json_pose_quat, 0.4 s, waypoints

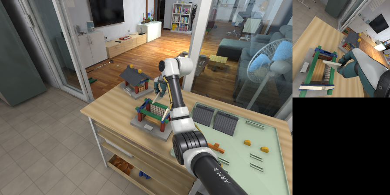R 650 -268 201, 2 -5 -100, 91 40 -1, 3, tips 15 37 124, 24 55 126, 7 56 125, -10 42 56, -22 42 51. Base. Camera 94 -28 630, 77 -22 -60, -27 -96 1
{"arm": {"position": [0.650, -0.268, 0.201], "rotation": [0.022, 0.545, 0.838, -0.018], "gripper": 0.003, "thumb": [0.015, 0.037, 0.124], "index": [0.024, 0.055, 0.126], "middle": [0.007, 0.056, 0.125], "ring": [-0.010, 0.042, 0.056], "little": [-0.022, 0.042, 0.051]}, "base": [0.000, 0.000, 0.000]}

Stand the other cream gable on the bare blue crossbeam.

{"arm": {"position": [0.685, -0.195, 0.177], "rotation": [0.036, 0.417, 0.908, -0.015], "gripper": 0.000, "thumb": [0.017, 0.056, 0.118], "index": [0.022, 0.045, 0.123], "middle": [0.005, 0.048, 0.122], "ring": [-0.011, 0.042, 0.056], "little": [-0.021, 0.041, 0.052]}}
